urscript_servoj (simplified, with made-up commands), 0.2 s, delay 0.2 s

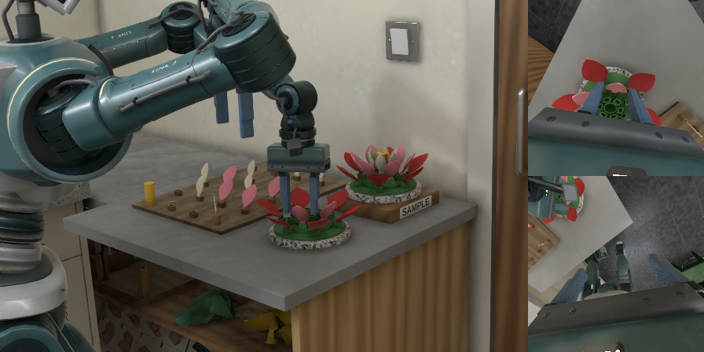R joints 116 45 -86 124 -62 98 -99, 322 -145 1148, 0 0 -100, 0 -100 0, 110. L joints 104 2 -122 76 -63 63 112, 483 -25 937, -4 -6 -100, -76 65 -1, 43. Torso joints 427. Base. Camera -133 -1489 1472, 34 90 -28, 93 -37 -6
right: servoj([2.0271, 0.7867, -1.5038, 2.1568, -1.0811, 1.7073, -1.7243])
right: rq_move(0)
left: servoj([1.8177, 0.0421, -2.1313, 1.3226, -1.0925, 1.0910, 1.9497])
left: rq_move(155)
set_torso([0.427])
set_base([0.000, 0.000, 0.0000])

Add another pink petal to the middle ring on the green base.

left: servoj([1.9092, 0.0841, -2.0232, 1.3274, -1.0604, 1.2568, 1.6361])
set_base([0.000, 0.000, -0.0001])
